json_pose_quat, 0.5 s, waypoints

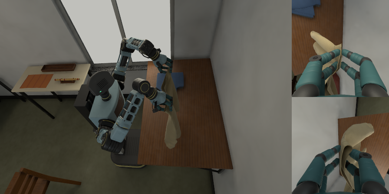R 483 -143 561, 58 0 -82, -82 0 -58, 0, tips 19 -4 132, 19 12 132, -19 8 133, -19 -7 132. L 482 132 561, 57 0 -82, 82 1 57, 0, tips 18 9 129, 19 -7 128, -19 -10 130, -19 5 129. Base. Camera 499 -617 1326, -16 57 -81, 99 9 -13
{"right": {"position": [0.483, -0.143, 0.561], "rotation": [0.214, -0.675, 0.673, -0.212], "gripper": 0.000, "thumb": [0.019, -0.004, 0.132], "index": [0.019, 0.012, 0.132], "middle": [-0.019, 0.008, 0.133], "ring": [-0.019, -0.007, 0.132]}, "left": {"position": [0.482, 0.132, 0.561], "rotation": [0.213, 0.673, 0.677, 0.210], "gripper": 0.000, "thumb": [0.018, 0.009, 0.129], "index": [0.019, -0.007, 0.128], "middle": [-0.019, -0.010, 0.130], "ring": [-0.019, 0.005, 0.129]}, "base": [0.000, 0.000, 0.000]}

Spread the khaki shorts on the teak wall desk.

{"right": {"rotation": [0.215, -0.675, 0.673, -0.213], "thumb": [0.019, 0.023, 0.115], "index": [0.019, -0.027, 0.106], "middle": [-0.019, -0.030, 0.105], "ring": [-0.019, 0.029, 0.105]}, "left": {"thumb": [0.018, -0.009, 0.119], "index": [0.019, 0.021, 0.110], "middle": [-0.019, 0.022, 0.109], "ring": [-0.019, -0.021, 0.110]}}
